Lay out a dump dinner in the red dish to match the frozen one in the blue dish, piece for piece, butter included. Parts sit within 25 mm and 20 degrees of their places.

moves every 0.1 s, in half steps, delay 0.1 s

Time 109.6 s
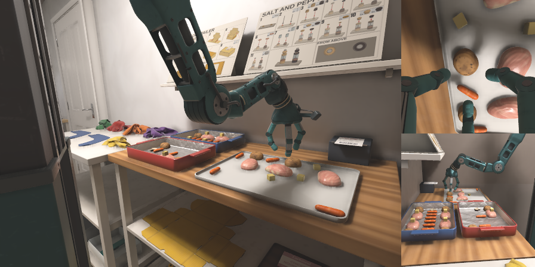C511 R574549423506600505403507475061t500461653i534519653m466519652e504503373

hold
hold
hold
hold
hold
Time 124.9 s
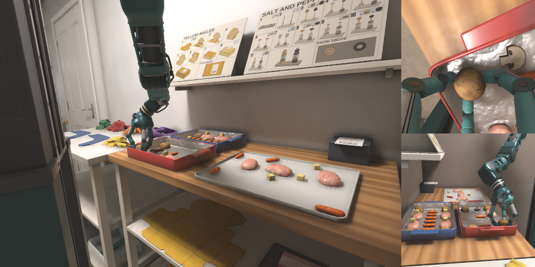C511 R431555476484599496598516490044t500471652i528516652m474515652e466481414

R500510500t500503499i496498499m505499499
R500506500t500501500i500500501m501500500
Rt500499500i501501500m499500500
Rt500498500i501501500m499501500
Rt500498500i502501500m498501500
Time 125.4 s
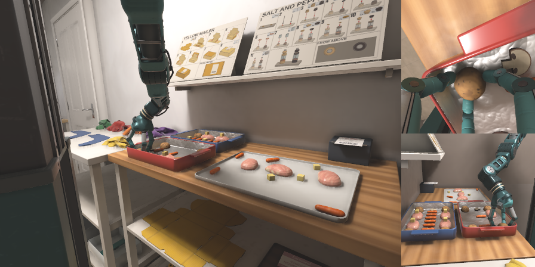C511 R430558477484599497598516490046t500470653i530517653m473515653e465477417

Rt500497500i502501500m498501500
Rt500495500i503502500m496502500
Ri501501500
hold
hold
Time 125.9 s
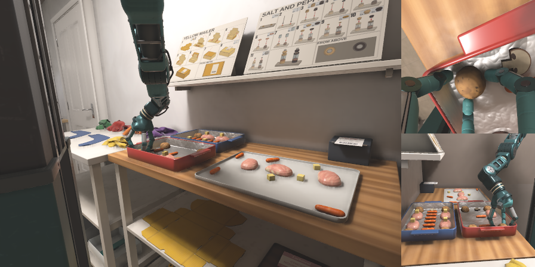C511 R430558477484599497598516491055t500465653i532519653m470517653e465477417

hold
hold
R502480499
R503458498
R505444497
R508444494t500497500i501501500m498501500
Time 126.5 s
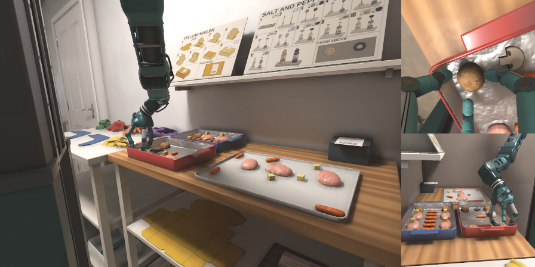C511 R431552476484599497598516491056t500464653i532519653m469518653e466482413

R526458484500506497500t500492500i506503500m493504500
R549476473500510497500t500491500i507504500m492505500
R579486456502514496500
R603486444502520496500
R613488438501522494500
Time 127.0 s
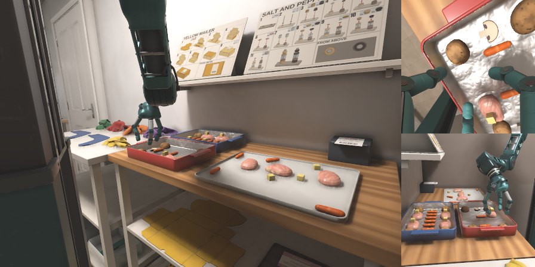C511 R444543469486599500597514482073t500455653i538522653m461522653e471493402

R614490436503520493500
R614492436503520493500
R614494436503522493500
R614496436503522493500
R614498436501522492500
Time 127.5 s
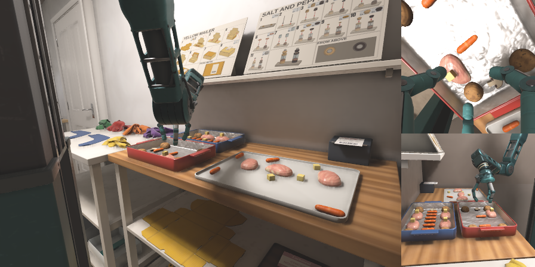C511 R475541452491599505592510463074t500455653i539522653m461523653e482505383

R614500436501522492500
R615502438503522493500
R615502438503522493500
R614504436501522492500
R614506436500522493500
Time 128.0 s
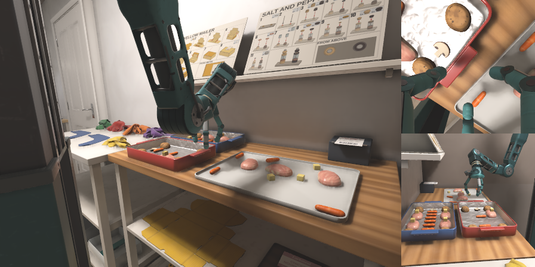C511 R506541434499600509583506445074t500455653i539522653m461523653e488509369

R615506438501524494500
R615506438501524494500
R614508436499522496500
R616508435498520497500
R616508435498520497500
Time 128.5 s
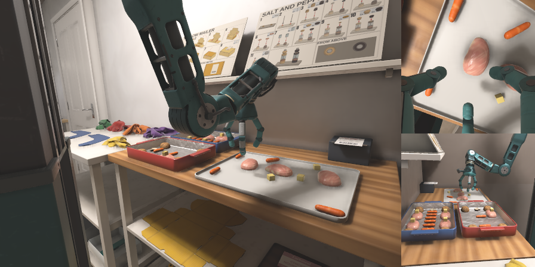C511 R537543417504600509570504428074t500455653i539522653m461523653e495509363

R613510435498520497500
R612510433496520498500
R611510432494520502500
R609512433492518503500
R600514437493516505500
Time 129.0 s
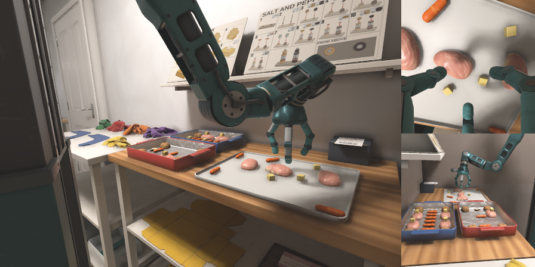C511 R567545398504600505555502417074t500455653i539522653m461523653e511503361

R587516443493514505500
R565516454495512503500
R545514466497508502500
R522508482498504501500
hold
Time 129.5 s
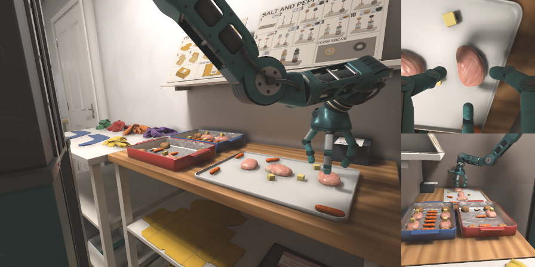C511 R586550385500600501546500411074t500455653i539523653m461523653e529493358

hold
R500500503
hold
hold
R501528502498502501500
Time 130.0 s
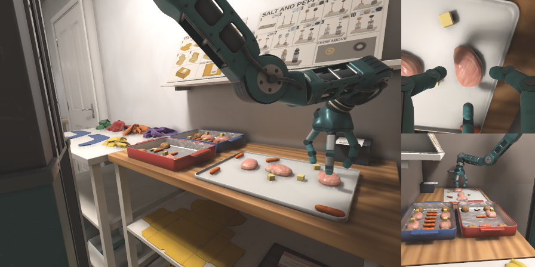C511 R586550386501600500546500411074t500455653i539523653m461523653e529493358

R501554502498504501500
R501554502
R501540502
R500522500
hold
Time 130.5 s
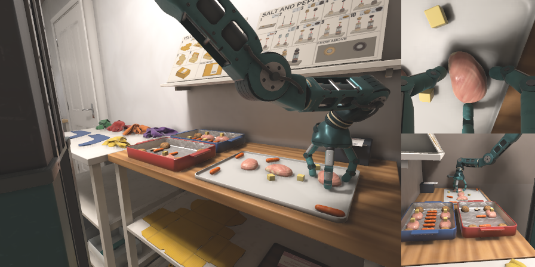C511 R586560386500600499544499410074t500455653i538522652m460523653e530492358

R499508498t500505500i496498500m504497500
hold
Rt500505500
Rt500505500i496498500m504497500
Rt500505500i496498500
Rt500505500i496498500m504498500
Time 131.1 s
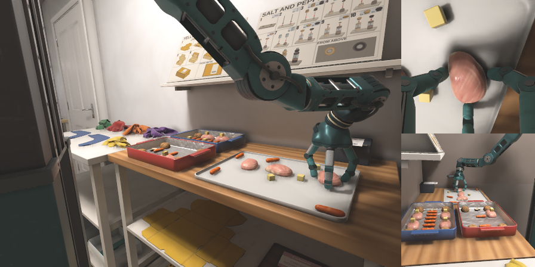C511 R586560386500600500544500410065t500460653i535520652m463521652e530491358

Rt500506500i496498500m504498500
Ri496498500m504498500
Rt500501500i501500500m504498500
Rm504498500
Rt500504499i497498499m503498499
R499508498500500500500t500508498i491495498m507496498
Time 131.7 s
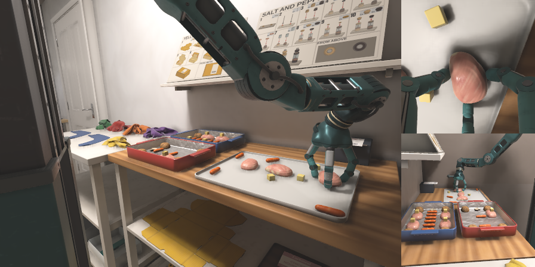C511 R586560386500600500544500410061t500462653i534520652m466520652e530491358

Rt500511497i487492497m511494497
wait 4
R500504500
R500502500
R497500500
R497496500
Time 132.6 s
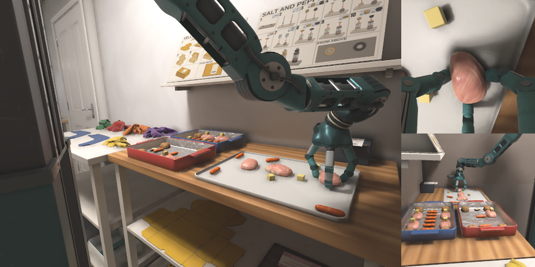C511 R587560386501600500544500410057t500464652i532519652m467519652e530492358

R500492500
R500484500
R500476500
R500472500
R500470500
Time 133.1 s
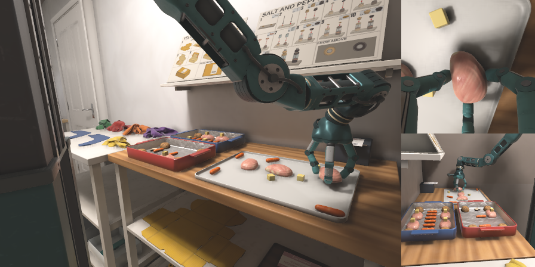C511 R586556386500600500544500410057t500465652i532519652m468519652e529492358

R500474500
R500480500
R500488500
hold
Ri488492496m510496498
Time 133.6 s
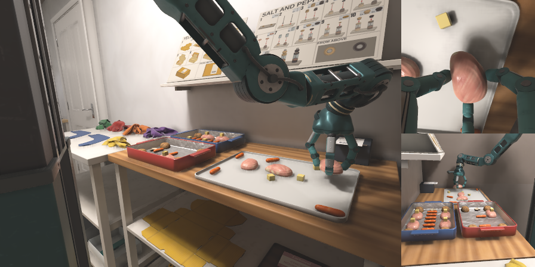C511 R586551386500600500544500410057t500465652i532519652m468519652e529492358

hold
Ri488492496m510496498
R497496507501492494500i488492496m510496498
R495494518501474484500i488492496m510496498
R490492531500458473500i488492496m510496498
R485490545500446466500i488492496m510496497
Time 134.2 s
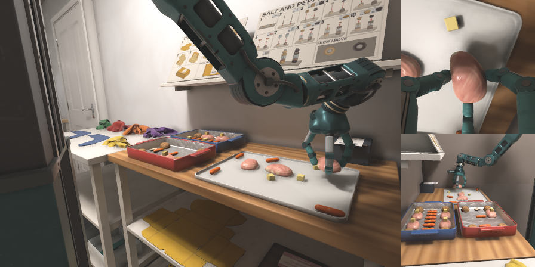C511 R586550388508600501555497417057t500465652i532519652m468519652e527494359

R479490554501440463500i488492496m510496497
R478490559501436463500i488492496m510496497
R475490562499436464500i488492496m510496497
R472492564497436465500i488492496m510496497
R467494565495434465500i488492496m510497497
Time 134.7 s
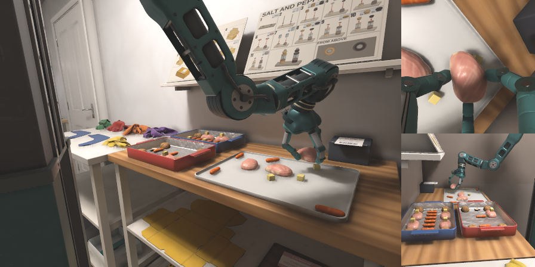C511 R581547404538591515587471459057t500465652i532519652m468519652e516501363

R463494563491434467500i488492496m510497498
R461494562491434470500i488492496m510497498
R457496560489434471500i488492496m510497498
R451496559486434470500i488492496m510497497
R448496559483432473500i488492496m510497497
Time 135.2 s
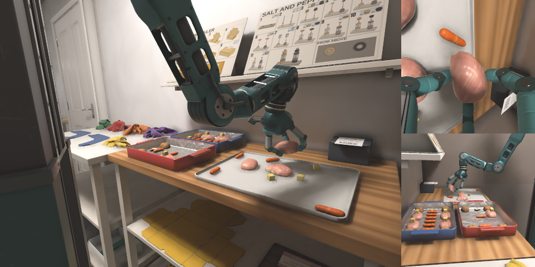C511 R571546421548580535581444518057t500465652i532519652m468519652e505505368

R446496558482432474500i488492496m510497497
R442494556482432474500i488492496m510497498
R439492555480432475500i488492496m510497498
R436490555478434476500i488492496m510497498
R433488555479434478500i488492496m510497498
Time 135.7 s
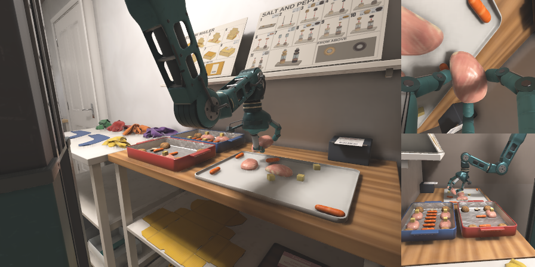C511 R555544437540577550537437568057t500465652i532519652m468519652e497506372

R429488555478432479500i487492496m510497498
R426486555478432479500i487492496m510497498
R420484554476432480500i488492496m510497498
R418484553475434481500i488492496m510497498
R414486551474434484500i488492495m510497497
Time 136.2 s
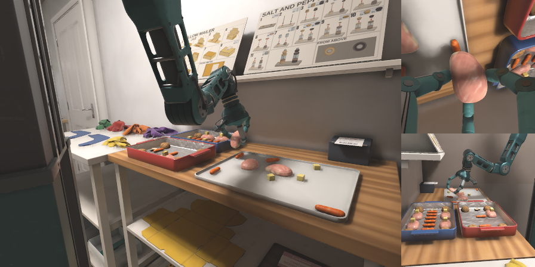C511 R534540452523582552475453585057t500465652i532519652m468519652e490505379

R411486551472434485500i487491495m510497497
R408488550468434486500i488492496m510497497
R407496549468434486500i489492497m510497498
R406504547469434488500i489492497m510497498
R406510544468436489500i488492496m510498498
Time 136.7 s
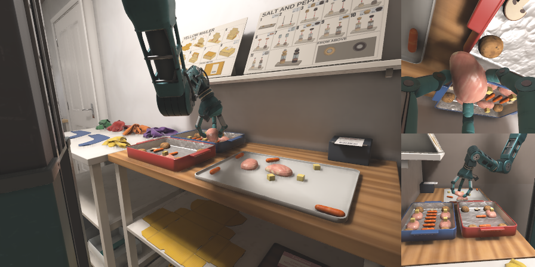C511 R509539465507593536423482561057t500465652i532519652m468519652e483500391

R410516542468436489500i487491496m510498498
R416520537470438489500i487491496m510498498
R427522532471442491500i487491496m510498498
R443524523474450491500i488492496m510498498
R462526515483464493500t500508498i488492496m510498497
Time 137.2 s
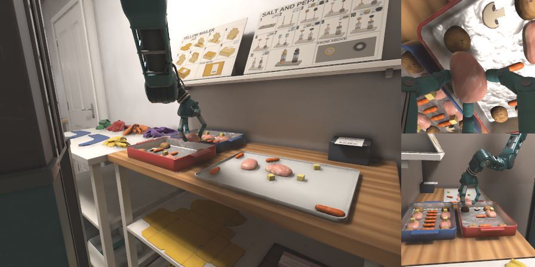C511 R485545475504600507400504506057t500465652i532519652m468519652e470489406

R481534508490480497500i488492496m510498498
R492546503497492500500i488491496m510498498
R500548500i488491496m510498498
R502540499i488491496m510498498
R501526502i488491496m510498498
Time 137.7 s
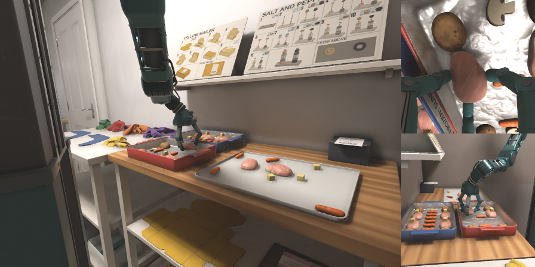C511 R483555476505600503400505497057t500465652i532519652m468519652e468487409

R501516502i488491496m510498498
R500508500t500504499i494496498m505499499
R502504499t500499500i499500500m501500500
Ri501500500m499500500
Rt500499500i501501500m498501500
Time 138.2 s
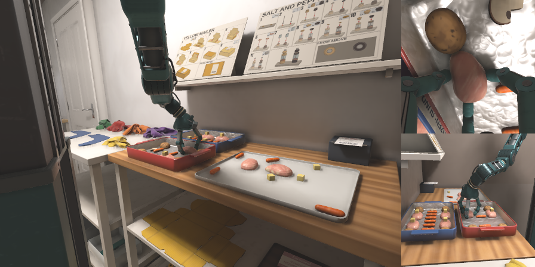C511 R483558476505600503400505497059t500463652i533519652m467519652e469486410

Rt500498500i502501500m498501500
Rt500497500i502501500m497502500
Rt500496500m499501500
hold
hold
Rm499500500
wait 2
R499472498
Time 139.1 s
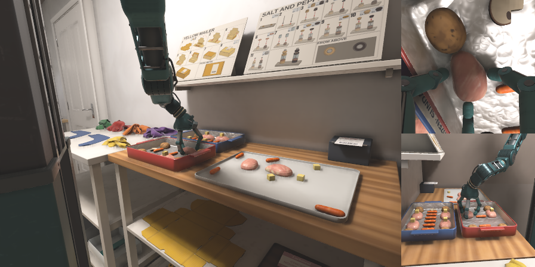C511 R483558476505600503400505497066t500459652i536521652m464521652e469486410

R499444498
R500438497
R509448491500504500500t500497500i503502500m497501500
R530462474500516500500t500496500m497502500
R555474454501526502500i503502500
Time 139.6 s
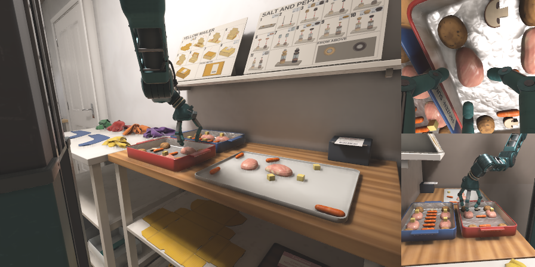C511 R483547475505600504400505498067t500458652i536521652m464521652e469489407

R577482436501532502500
R591484424503536500500
R593486417504538499500
R593492417505536497500
R593498417505536497500
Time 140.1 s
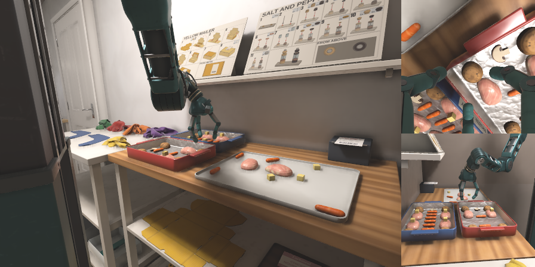C511 R504541458506600505404504528073t500455652i539522652m461522652e478498396

R592502415507536495500
R590506417508536494500
R590510417508538494500
R589510415507540495500
R588512416507542495500
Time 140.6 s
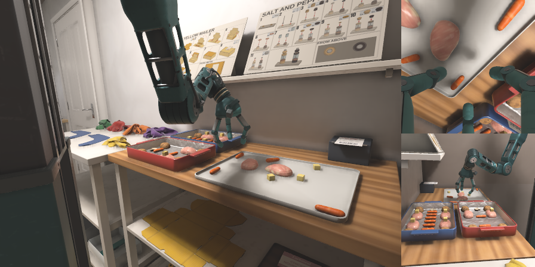C511 R529542435512599510419504559073t500455652i539522652m461522652e487505381

R588514416508546497500
R586516414509548499500
R578518423507546500500
R569520434507540500500
R555520449508532501500
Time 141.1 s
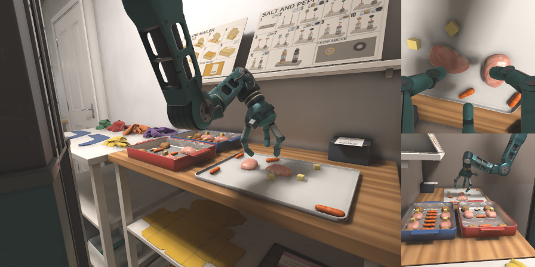C511 R554546411518598511454498589073t500455652i539523652m461522652e495507371

R539518465507524503500
R520510483503514500500
hold
R500500500
hold
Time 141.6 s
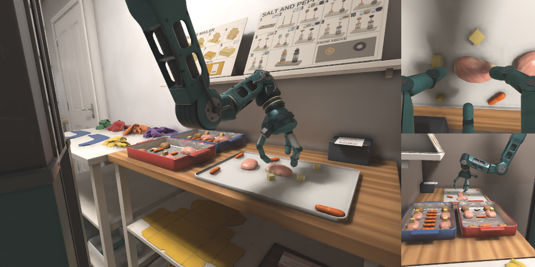C511 R561549405518597513468494595073t500455652i539523652m461522652e498506370

R499504498t500499500i501501500m499501500
R496520501497504507500
R494538502494506512500
R498542504488504518500
R502536503485500523500
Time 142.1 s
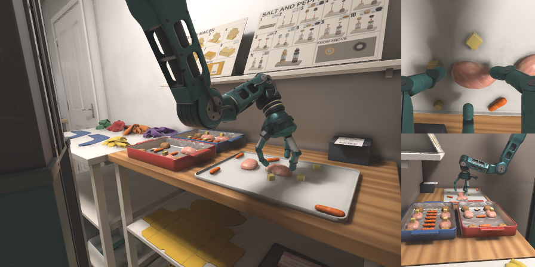C511 R560555405513599509471495596075t500454652i540523652m460523652e501505373

R503526500487500519500
R501516502491500511500
R500506500495500506500
hold
hold
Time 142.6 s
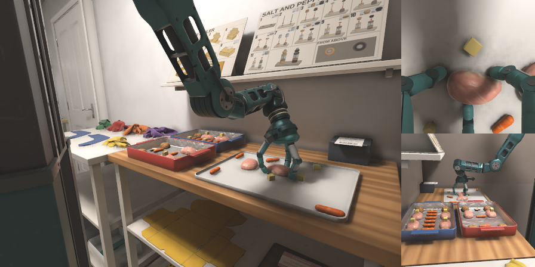C511 R560560405500600500471500596075t500454652i540523652m460523652e507501377

Rt500503500i498499500m502499500
Rt500505500i496498500m504498500
hold
Rt500505500i496498500m504498500
Rt500505500i496498500m504498500
Rt500505500i496498500m504498500
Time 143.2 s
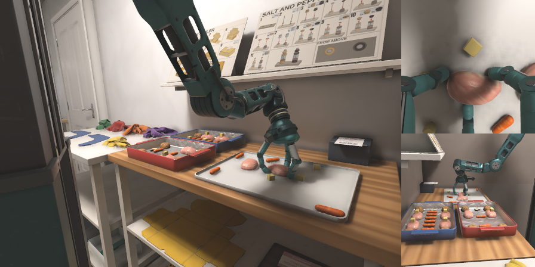C511 R560560405500600500471500596068t500459652i537522652m462522652e507501377

Rt500505500i496498500m504498500
Rt500505500i496498500m504498500
Rt500499500i496498500
Ri499500500m499500500
Rt500504499i497498499m504498499
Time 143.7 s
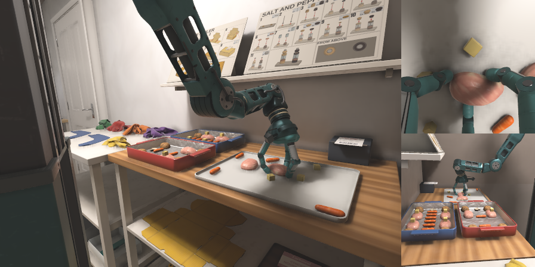C511 R560560405500600500471500596060t500465653i534519652m465520652e507501377

Rt500509498i492495498m508495498
Rt500511497i489493497m512493497
R500502500t500508498
Rm512493497
Rm511494498
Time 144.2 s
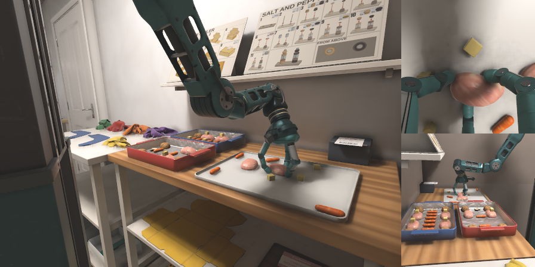C511 R560560405500600500471500596055t500468652i531518652m466520652e507501377

hold
R500500500502500499500i492496498
hold
R500496500502500496500i491496498m513493497
R500494500504500495500i491497498
R497492500505500494500i491497498
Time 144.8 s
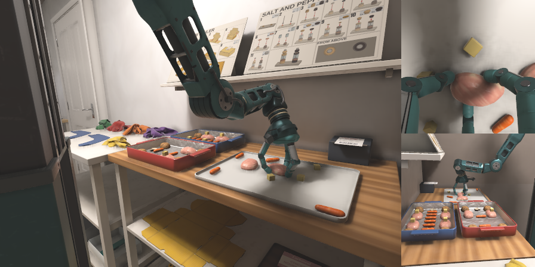C511 R560560405502600501471500596054t500468652i531518652m466520652e506502376

R499488498506500491500i491497498m512494497
R499480498510500486500i490497498
R497476500512500482500i490497498
R497472500515500480500i490497497
R499472498517500478500i490497497m512494497
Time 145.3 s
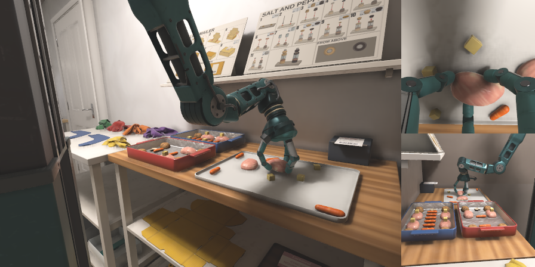C511 R560556405513599508471496596054t500469652i531518652m466519652e500505372

R499476498513500481500i490497497m512494497
R499482498508500487500i490497497
R499490498505500494500i490497497
R500498500i490498498m512494497
Ri490498498m512494497
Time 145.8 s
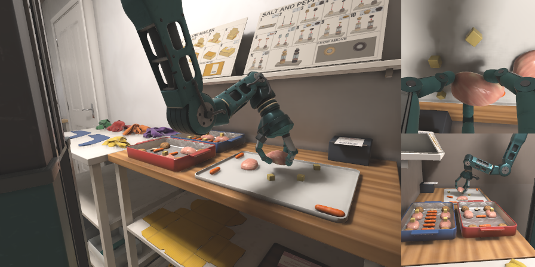C511 R560550405527595519470490595054t500469652i531518652m466519652e493509366

Ri490498498m512494497
R498498504502502499500t500505499i490498497m512494497
R496496522514512500500i489498497m512494497
R493492549529524499500i489498497m512494496
R488486580541534503500i490498497m513494496
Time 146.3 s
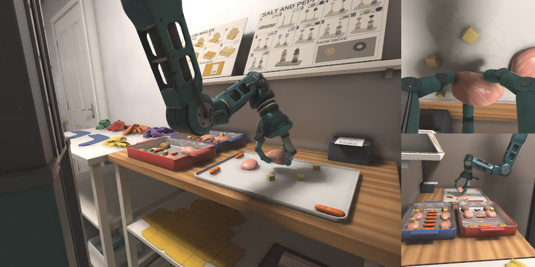C511 R560550407528594522473485595054t500468652i531518652m466519652e493509366

R478484604548542505500i490498497m513494496
R470484610549546510500i490498497m512495497
R462484610546546514500i489498497m512495497
R455484603542548517500i489498498m512495497
R449484595537548521500i489498498m512495497
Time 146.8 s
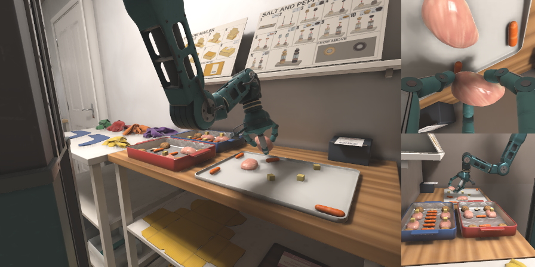C511 R554546434536581546511447584054t500469652i531518652m467519652e495507372

R441484586530548525500i489498498m512495497
R435482578527548528500i489498497m513495496
R429482570521550529500i489498497m513495496
R427480564516550530500i489498497m512495497
R422478560511550529500i489499497m511495497
